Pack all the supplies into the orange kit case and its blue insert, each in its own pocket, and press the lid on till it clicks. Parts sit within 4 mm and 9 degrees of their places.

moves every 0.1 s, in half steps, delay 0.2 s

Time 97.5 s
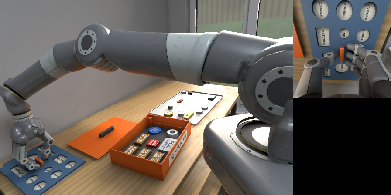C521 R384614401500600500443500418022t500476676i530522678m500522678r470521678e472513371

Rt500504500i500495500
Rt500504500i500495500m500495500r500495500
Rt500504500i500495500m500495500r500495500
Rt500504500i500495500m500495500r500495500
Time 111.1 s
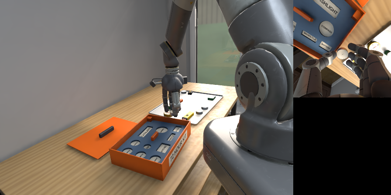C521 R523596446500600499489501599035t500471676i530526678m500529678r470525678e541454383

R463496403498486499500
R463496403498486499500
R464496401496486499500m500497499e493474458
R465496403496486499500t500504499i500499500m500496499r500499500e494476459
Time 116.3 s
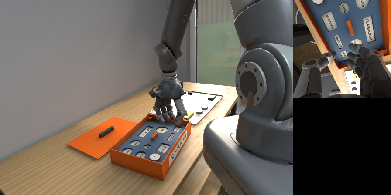C521 R522595431501600498438502579033t500471676i530527678m500527677r470528678e546448377

R549498596502486501500e513532538
R549502596503486500500e498534537
R544506595503486500500e503540544
R547514595503486500500e504546547
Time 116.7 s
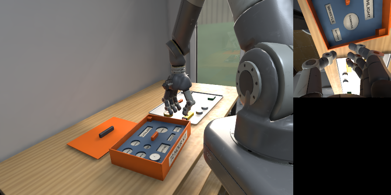C521 R534595453500600499430501571033t500471676i530527678m500527678r470527678e550456386

R548524590502486501500e507554549
R536538573502488501500e514556547
R525546551503492500500
R513544528503496500500
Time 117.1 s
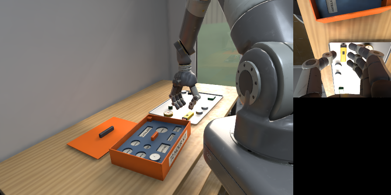C521 R544601472500600499423501564033t500471676i530527678m500527678r470527678e552468397

R506534512503498500500
R502518501
R500506497
hold
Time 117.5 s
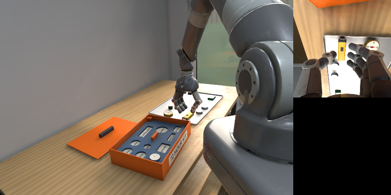C521 R546608476500600499421501562033t500471676i530527678m500527678r470527678e553474402

R500500500
hold
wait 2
R500512500
R500524500
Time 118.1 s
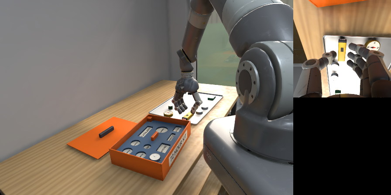C521 R546608476500600500421500562033t500471676i530527678m500527678r470527678e553474402

R500528500
R500522500
R498514499
hold
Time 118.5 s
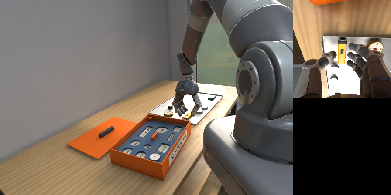C521 R546613476500600500421500562033t500471676i530527678m500527678r470527678e553478404

R500500500
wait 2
R500502500t500505500i500496500m500495500r500496500
hold
Rt500505500i500496500r500496500
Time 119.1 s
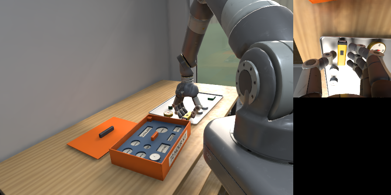C521 R546615476500600500421500562033t500471676i530527678m500527678r470527678e553478404

Rt500502499i500500501r500499500
Rt500505498i500499500m500497499r500499500
R500498500t500509497i500497499m500495498r500497499
R500484500
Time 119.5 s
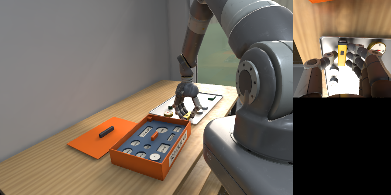C521 R546615476500600500421500562026t500475676i530524678m500523679r470524678e553478404

R500468497i500496499m500494498r500495499
R493452492500510500500
R486448489500522500500r500496499
R480456486500530500500t500507498
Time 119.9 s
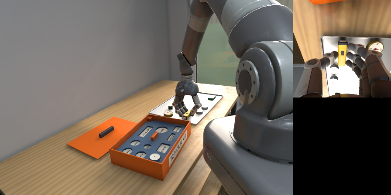C521 R545610475500600500422500563024t500476675i530524678m500523678r470523678e553474402

R478470482498534499500t500506498
R477478484498534499500i500497499r500497499
R477484484498534499500
R478488482498536499500
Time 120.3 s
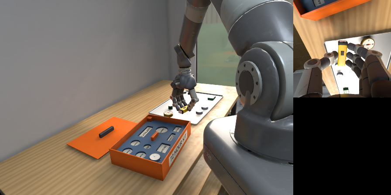C521 R541601472500600500439500579024t500476675i530524678m500523678r470523678e547468397

R478490482498536499500
R477492481497534500500
R478494482497534500500
R478494482498536499500
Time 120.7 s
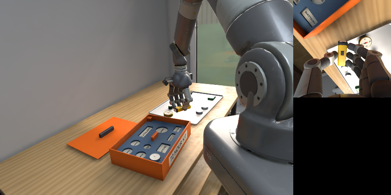C521 R536599468501600499463501593024t500476675i530523678m500523678r470523678e542465394

R477494481498536499500
R475494483500534500500
R478496482500534500500
R478496482497536500500
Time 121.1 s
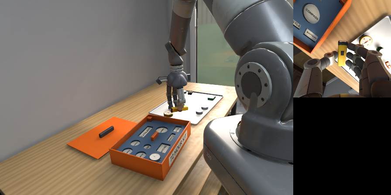C521 R531598465501600498490503599024t500476675i530523678m500523678r470523678e536463392

R477494481497536500500e486492489
R478494482500534500500
R478494482500534500500
R478496482497536500500
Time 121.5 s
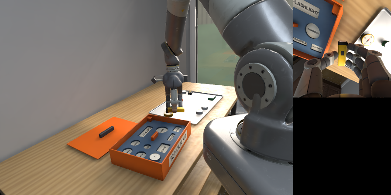C521 R525597461500600497518503598024t500476675i530523678m500523678r470523678e532462389

R475496483499536502500
R478494482500536500500
R479494481500534500500
R477494481499534502500
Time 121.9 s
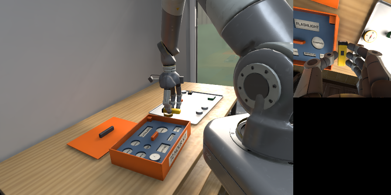C521 R520596457498600496545504589024t500476675i530523678m500523678r470523678e528460386

R477494484497536500500
R478496482498536499500
R477496481500534500500
R477494481499534502500
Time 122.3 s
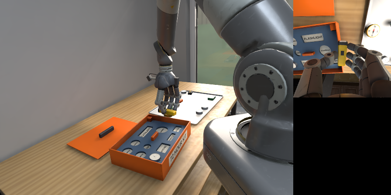C521 R515594453497600496568505574024t500476675i530523678m500523678r470523678e523459382

R478494482499536502500
R478496482500536500500
R478496482500534500500
R477496481499534502500
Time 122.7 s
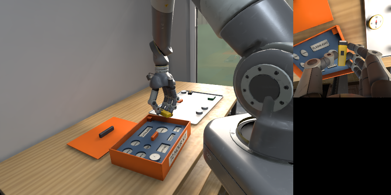C521 R510594449495600497585506552024t500476675i530523678m500523678r470523678e519457378

R478496482499536502500
R478496482500536500500
R478498480500534500500e488494480
R477498481500534500500
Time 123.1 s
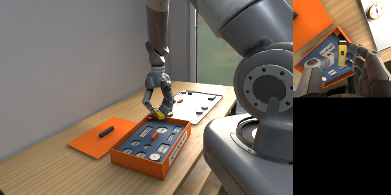C521 R505593445494600498596506526024t500476675i530523678m500523678r470523678e514456374

R478496482502536501500
R478498482500536503500
R477500481499534502500
R478500482500534500500
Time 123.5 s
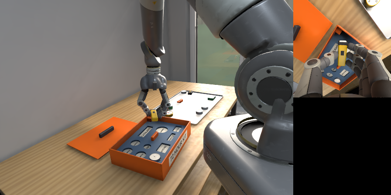C521 R500592441493600500600507499024t500476675i530523678m500523678r470523678e511455369

R478502482500536500500
R477504481500536500500
R478506482502534501500
R481512485502528501500
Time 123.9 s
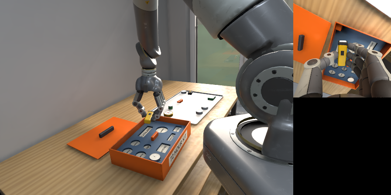C521 R495593437493600502596508471024t500476675i530523678m500523678r470523678e506455365

R486516489500522500500
R492512494500512500500
R498504499500504500500
R501500498
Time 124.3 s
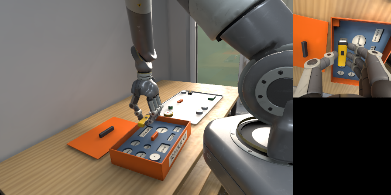C521 R491595434493600504588508453024t500476675i530523678m500523678r470523678e502457362

hold
hold
hold
hold
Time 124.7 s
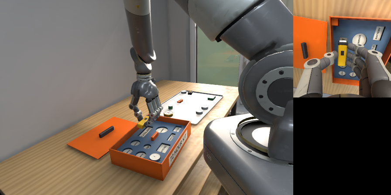C521 R491596434493600504587508452024t500476675i530523678m500523678r470523678e502457362

R500514500497498500500
R500528500494498501500
R499536502
R500536500497500500500r500496498
R501526498
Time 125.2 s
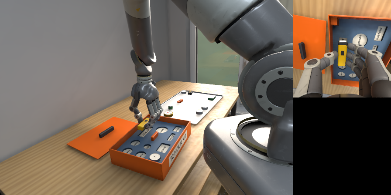C521 R491600434493600501588507453024t500476675i530523678m500523678r470523678e500460366

R500516500
R500508500
hold
Rm500494498r500496499
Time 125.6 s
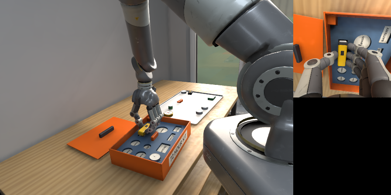C521 R491605434493600500588507453024t500476675i530523678m500523678r470523677e499463368

R500500500t500507498
hold
hold
Rt500505499m500495499r500497500
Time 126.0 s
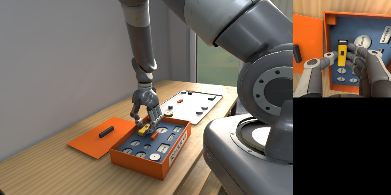C521 R491606434492600500588507453024t500476675i530523678m500523678r470523677e499463369

Rt500502500i500499500m500498500r500499500
Rt500499500i500501500m500501500r500501500
Rt500498500i500502500m500502500r500502500
Rt500497500i500504500m500503500r500504500
Ri500503500r500503500
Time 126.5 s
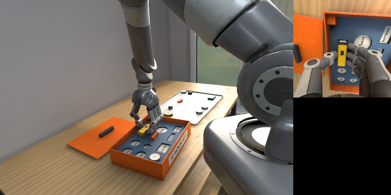C521 R491606434492600500588507453026t500474676i530524678m500524678r470523677e499463369

Rt500498500m500502500r500501500
Rr500499500
R500498500t500498500
R502486504t500497500
R507474511501498498500
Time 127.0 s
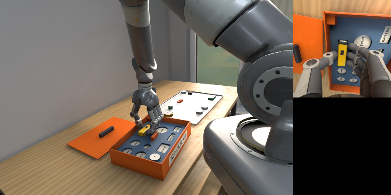C521 R491606434492600501588507453030t500473676i530527678m500526678r470526677e500463368

R519464534501494498500m500501500r500501500
R533460558500492497500t500496500i500503500m500504500r500505501e524496524
R544468579498490496500t500488500i500512500m500512500r500513501e526510541
R549482589500488497500i500511500e521526550
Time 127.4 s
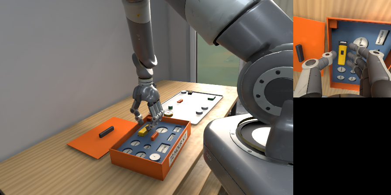C521 R494599440493600501589506455033t500470676i530527678m500527678r470526677e503461370

R550490591500488497500r500508500e520534558
R548494593500486497500r500504500
R548500593501486496500
R548506593501488496500
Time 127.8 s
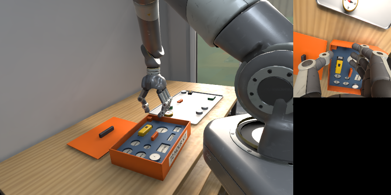C521 R505595459496600500593503464055t500460676i530538678m500538678r470538678e508468382

R546514589503488497500
R545526585501488498500
R536538567501490498500
R524546547503494500500
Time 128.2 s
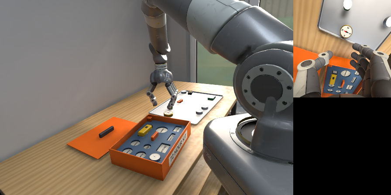C521 R516597479499600499596500473056t500459676i530539678m500539678r470539678e514481396

R513542526
R507532511503498500500
R500518503
R497506500
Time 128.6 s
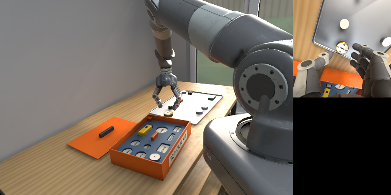C521 R521607489500600499597500478056t500459676i530539678m500539678r470539678e517491402

hold
hold
hold
R500510497
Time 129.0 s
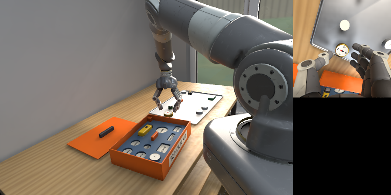C521 R521608489500600500598500478056t500459676i530539678m500539678r470539678e516491402

R500518497
R501524498
R500524500
R500522500
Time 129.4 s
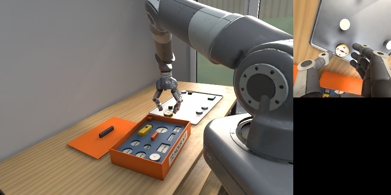C521 R521611489500600500598500478056t500459676i530539678m500539678r470539678e516493403

R500516500
R500508500
R500502500
hold
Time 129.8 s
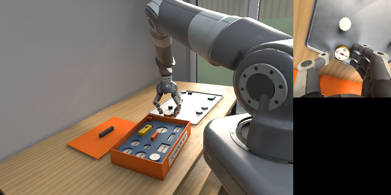C521 R521615489500600500598500478056t500459676i530539678m500539678r470539678e516496404

hold
R500502500t500505500i500495500m500494500r500495500
hold
Rt500505500i500495500m500494500r500495500
Rt500501500i500499500m500499500r500499500
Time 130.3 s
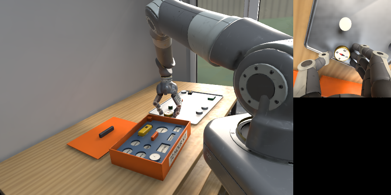C521 R521616489500600500598500478050t500462676i530536678m500535678r470536678e516496404

Rt500506499i500497499m500497499r500497499
R500498500t500511498i500495499m500494499r500495499
R500486500t500512497i500495499m500493498r500494499
R500468497i500495499m500491498r500495499
R496452479500496500500t500507499i500497500
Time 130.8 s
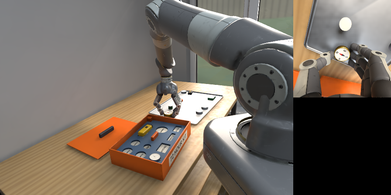C521 R521615489500600500598500478045t500466676i530531677m500534679r470531677e516495404

R491442457500490500500t500503499i500499500m500491498r500500501
R483444435500482500500t500502500i500502501m500492499r500502501
R481454418498478499500t500501500m500493499
R479464408498476499500t500501500i500503501m500494499r500502500e495422442
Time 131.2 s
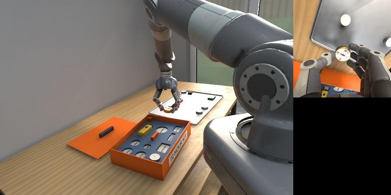C521 R520604482500600501599500483045t500467675i530528677m500535679r470528677e514481396

R477468407498474499500t500501500
R479468406498474499500t500501500
R479470406497476500500m500495499r500501500
R479478406497476500500i500501500
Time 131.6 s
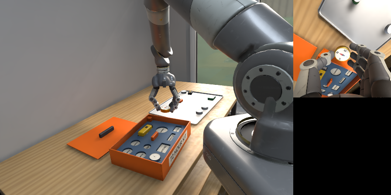C521 R515596462500600501600500503046t500465676i530530678m500534679r470530678e513464382

R480486410498474499500
R482498421498478499500
R486512437498484499500
R492522462498490499500
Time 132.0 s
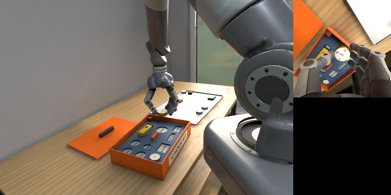C521 R510592442500600501598500522046t500465676i530531678m500534679r470531678e514453370

R495524483497494500500
R498516493497498500500
R501506498
hold
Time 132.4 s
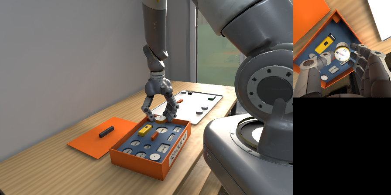C521 R508597435500600500596500528046t500465676i530531678m500534679r470531678e513454370

hold
hold
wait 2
R502512501
R502524501
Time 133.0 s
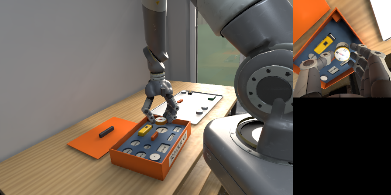C521 R508597435500600500596500528046t500465676i530531678m500534679r470531678e513454370

R502532501
R500534500
R500526500
R501516498
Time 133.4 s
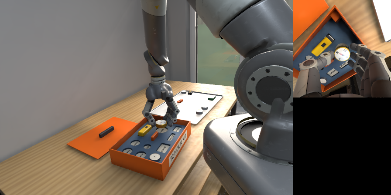C521 R508603435500600500596500528046t500465676i530531678m500534679r470531678e512457374

R500508500
hold
hold
hold
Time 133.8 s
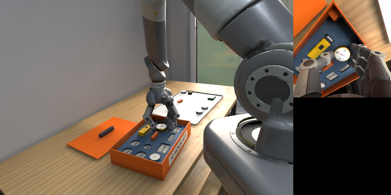C521 R508606435500600500596500528046t500465676i530531678m500534679r470531678e511459375

Rt500501500m500497500
Rm500499500
Rt500499500i500501500m500501500r500501500
Rt500498500i500503500m500502500r500503500
Rt500496500i500504500m500503500r500504500
Rt500494500i500507500m500505500r500507500
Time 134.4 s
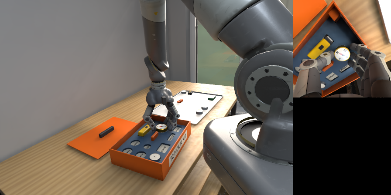C521 R508606435500600500596500528048t500464676i530532678m500535679r470531678e512459375

Rm500504499r500506500
Rt500497500m500502499
hold
Ri500502500
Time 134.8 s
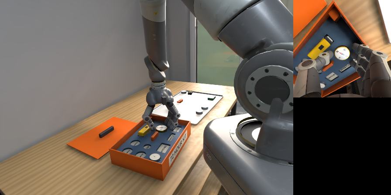C521 R508606435500600500596500528057t500459676i530538678m500540678r470538678e511459375

R500498500
R498488499501498498500i500503500
R494478498501494498500i500502500
R484470495502486494500i500501500
R475470490503476490500i500499500e487486469
